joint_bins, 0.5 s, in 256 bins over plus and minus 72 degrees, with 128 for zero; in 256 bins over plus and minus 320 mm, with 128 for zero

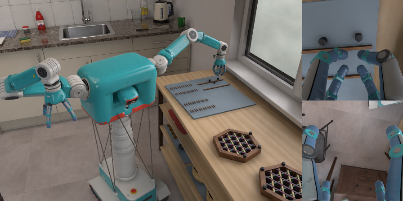R joints 169 108 -128 110 120 -115 -1, 303 -445 345, 0 0 -100, 83 56 0, 126, tips 0 -73 123, 72 0 123, 0 72 123, -72 0 123. L joints 63 122 -121 60 -33 62 42, 86 828 72, 1 0 -100, -39 92 0, 26, tips 0 20 123, 19 0 124, 0 -19 123, -20 0 123. Torso joints 315. Base. Camera 1309 -701 974, -70 51 -51, 60 80 -3

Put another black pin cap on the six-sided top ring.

128 128 128 128 128 128 128 255 128 128 128 128 128 128 128 128 128 128 128 128 128 116 104 113 157 126 116 52 128 128 128 128 128 128 128 128 128 128 128 128 128 128 128 128
